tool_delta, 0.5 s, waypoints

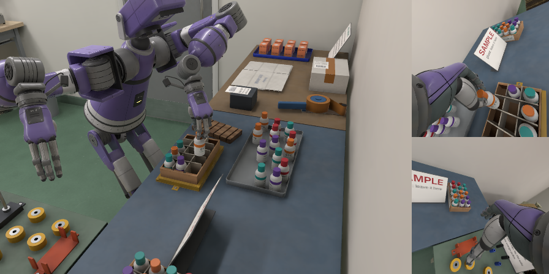R -379 467 647, 0 100 0, 40 0 -92, 96, tips 15 -12 123, 21 106 124, 4 106 125, -13 107 122. L -34 573 937, 1 100 0, -42 0 91, 16, tips 15 -30 124, 24 -60 125, 6 -62 125, -10 -42 56. Base. Camera 741, -1 53 85, 100 2 0

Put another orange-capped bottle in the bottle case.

R500500500 L541526512500500492485t501489497i499507498m500505498r500500501 B500500500
